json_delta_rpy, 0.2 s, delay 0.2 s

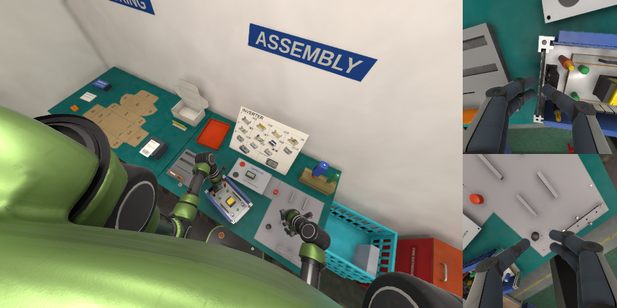R 283 -180 149, 1 0 -100, -73 -69 -1, 30, tips 0 -24 145, 12 23 146, -12 23 147. L 368 231 70, 4 10 -99, -44 -89 -10, 8, tips 0 12 144, 12 -13 147, -12 -13 147. Base. Camera 92 24 1016, 45 18 -87, 36 -93 0

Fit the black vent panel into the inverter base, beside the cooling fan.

{"left": {"position": {"x": -0.1, "y": 0.3, "z": 5.9}, "grip": 0.16, "thumb": {"thumb_x": 0.0, "thumb_y": 1.2, "thumb_z": 0.3}}}
